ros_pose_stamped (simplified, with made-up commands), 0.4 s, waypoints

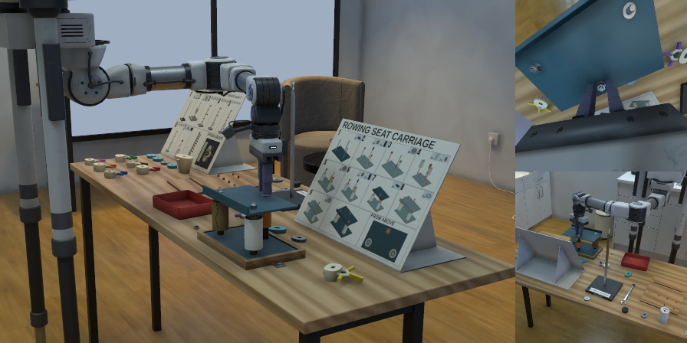R 524 -411 141, 0 0 -100, 26 96 1, 20. Base. Camera -299 -1731 539, 51 83 -23, 85 -52 0
pose: {position: {x: 0.5240, y: -0.4109, z: 0.1410}, orientation: {x: 0.133, y: 0.991, z: 0.002, w: 0.001}}
gripper: {position: 0.0205}
base: {forward: 0.0000, left: 0.0000, turn_left: 0.000}

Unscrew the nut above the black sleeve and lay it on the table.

pose: {position: {x: 0.5242, y: -0.4107, z: 0.1411}, orientation: {x: 0.556, y: 0.831, z: 0.003, w: -0.003}}
